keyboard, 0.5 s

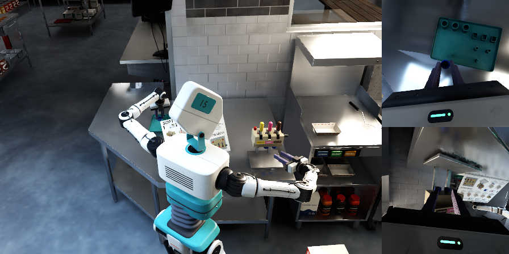R 485 1291 1563, -49 18 85, -86 0 -50, 41. L -265 1247 1963, -12 92 36, 96 0 30, 29. Base. Camera 1397, -2 56 83, 100 4 0

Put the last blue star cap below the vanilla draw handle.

R> a88 r15 s61 e7 z6 L> d77 r71 s58 e12 x28
